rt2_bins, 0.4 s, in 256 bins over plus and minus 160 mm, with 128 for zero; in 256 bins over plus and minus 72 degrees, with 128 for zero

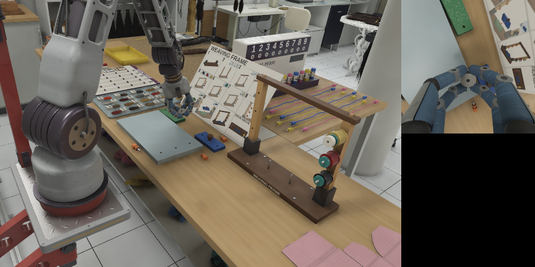R 721 192 115, 34 11 -94, 90 -34 29, 2, tips 18 -9 146, 18 9 145, -18 10 146, -18 -10 146. Base. Camera 119 -678 648, 54 67 -51, 81 -59 8

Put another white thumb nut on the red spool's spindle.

0 137 84 138 114 114 162 255 128 128 128 128 128 128 128 128 128 128 128 128 128 128 128
